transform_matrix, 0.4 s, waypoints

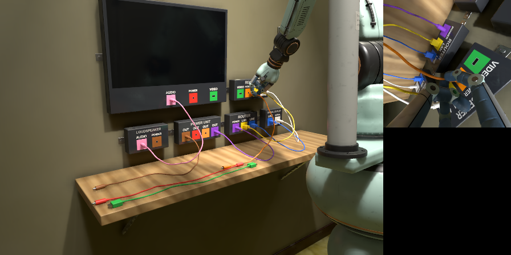R 513 -161 1038, 58 0 -81, 81 0 58, 14, tips 0 28 102, 8 -2 141, -8 -2 141. Base. Camera -368 763 1171, 81 -54 -22, -56 -83 -1
matrix: 0.005 0.812 0.583 0.513 1.000 -0.004 -0.004 -0.161 -0.001 0.583 -0.812 1.038; gripper: 0.014; thumb: 0.000 0.028 0.102; index: 0.008 -0.002 0.141; middle: -0.008 -0.002 0.141
base: 0.000 0.000 0.000

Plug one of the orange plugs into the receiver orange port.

matrix: 0.005 0.811 0.584 0.515 1.000 -0.004 -0.004 -0.160 -0.001 0.585 -0.811 1.044; gripper: 0.016; thumb: 0.000 0.029 0.102; index: -0.009 -0.003 0.131; middle: 0.010 -0.004 0.130
